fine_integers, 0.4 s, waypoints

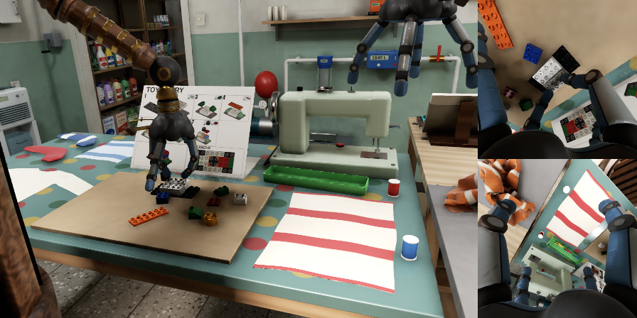R 648 -362 1102, 0 0 -100, 0 100 0, 195, tips 0 -110 179, 109 0 179, 0 109 179, -109 0 179. L 581 218 827, -2 0 -100, -22 97 0, 33, tips 0 26 179, 146 0 158, 0 -26 179, -146 0 158. Camera -168 -441 1225, 81 48 -35, 49 -87 -5
64768,-36215,110239,2,-31396,23,19540,0,-10961,17892,10938,2,17899,1,10940,17898,-10938,2,17899,58139,21772,82735,3511,-31044,-23,3254,0,2609,17906,14572,-1,15764,8,-2605,17893,-14565,2,15773

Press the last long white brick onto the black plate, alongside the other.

64769,-36230,110223,-24,-31396,0,19540,0,-10955,17894,10935,2,17900,1,10935,17900,-10935,2,17900,58160,21791,82225,3510,-31044,-26,2498,0,2105,17769,14473,-1,15864,8,-2154,17763,-14466,2,15874
